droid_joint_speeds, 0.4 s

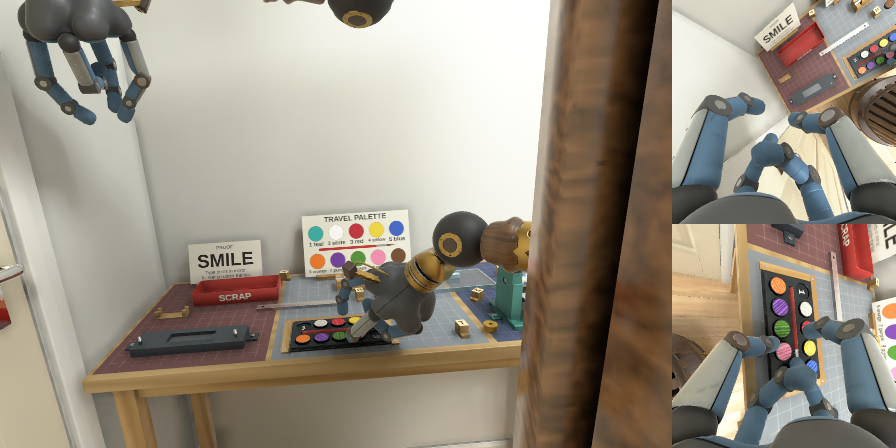R joints -22 -21 -11 107 -1 -45 86, 464 54 27, 54 39 -74, 58 -81 0, 29, tips 0 -22 179, 50 0 179, 0 27 179, 26 0 113. L joints -34 74 86 136 -58 -107 -4, 542 433 448, 39 0 -92, 0 -100 0, 30, tips 0 22 179, 50 0 179, 0 -27 179, 26 0 114. Torso joints 537. Camera -128 247 402, 94 -25 -25, -27 -96 -6

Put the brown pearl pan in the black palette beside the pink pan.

[-0.01, 0.00, 0.04, 0.09, 0.06, -0.09, -0.07, 0.85, 0.000, 0.000, 0.000, 0.000, 0.000, 0.000, 0.000, 0.000, 0.000, 0.000, 0.000, 0.000, 0.00, 0.00, 0.00, 0.00, 0.00, 0.00, 0.00, 0.85, 0.000, 0.000, 0.000, 0.000, 0.000, 0.000, 0.000, 0.000, 0.000, 0.000, 0.000, 0.000, 0.000]
